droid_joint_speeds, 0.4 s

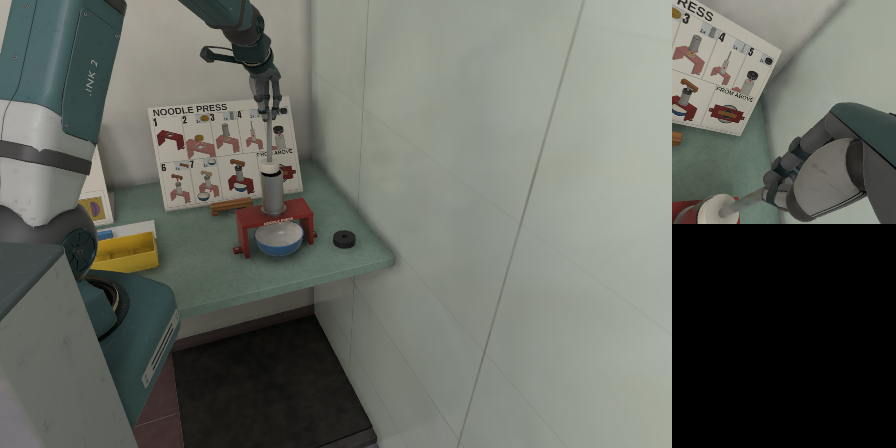R joints 13 27 93 23 0, 674 -129 1175, 0 0 -100, 97 -23 0, 0, tips 15 38 124, 21 49 125, 4 56 126. Torso joints 761. Base. Camera -315 -331 1525, 84 3 -54, 5 -100 2

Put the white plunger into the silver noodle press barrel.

[0.01, 0.05, -0.02, -0.04, 0.01, 1.00, 0.000, 0.000, 0.000, 0.000, 0.000, 0.000, 0.000, 0.000, 0.000, 0.000, 0.000, 0.000, 0.000]
